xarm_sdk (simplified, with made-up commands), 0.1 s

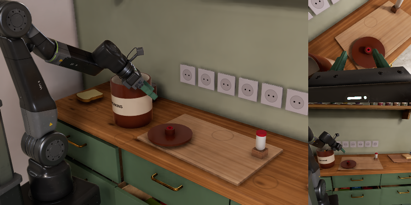R 422 -199 186, 46 -51 -73, -74 -68 0, 66. Camera -688 -934 718, 77 50 -40, 53 -85 -4
arm.set_servo_cartesian([422.4, -198.7, 185.7, 180.0, -43.2, -47.5])
arm.set_gripper_position(513)

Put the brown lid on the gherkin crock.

arm.set_servo_cartesian([410.9, -217.2, 137.8, 179.9, -45.9, -54.4])
